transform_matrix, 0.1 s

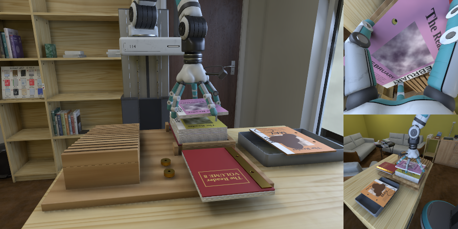R 502 159 125, 0 1 -100, 4 -100 -1, 158, tips 0 -89 146, 112 -37 129, 50 70 147, -51 70 147, -113 -37 129. Base. Camera 1215 17 303, -96 10 -26, 10 99 -1
matrix: 0.999 0.039 -0.005 0.502 0.039 -0.999 0.013 0.159 -0.004 -0.013 -1.000 0.125; gripper: 0.158; thumb: 0.000 -0.089 0.146; index: 0.112 -0.037 0.129; middle: 0.050 0.070 0.147; ring: -0.051 0.070 0.147; little: -0.113 -0.037 0.129
base: 0.000 0.000 0.000

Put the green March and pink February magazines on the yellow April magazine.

matrix: 0.999 0.037 -0.008 0.503 0.037 -0.999 -0.018 0.159 -0.008 0.018 -1.000 0.125; gripper: 0.139; thumb: 0.000 -0.036 0.149; index: 0.107 -0.034 0.134; middle: 0.023 0.032 0.151; ring: -0.023 0.032 0.151; little: -0.107 -0.035 0.134
base: 0.000 0.000 0.001
